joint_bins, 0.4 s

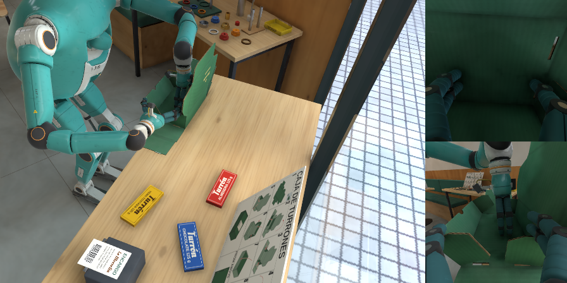R joints 44 51 -19 92 137 -63 1, 490 -115 87, 2 100 -7, 100 -2 7, 126, tips 0 -88 138, 12 58 147, -12 58 147. L joints 95 37 -65 93 71 -91 -17, 521 25 19, 11 -2 -99, 2 100 -1, 111, tips 0 65 146, 12 -63 147, -12 -63 147. Torso joints 396. Base. Camera 932 -1085 959, -17 69 -70, 94 33 10

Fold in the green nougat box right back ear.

131 126 127 124 126 128 125 102 128 160 132 128 108 127 128 109 127 128 128 128 128 128 128 128 222 128 128 128 128 128 128 128 128 128 128 128 128 128
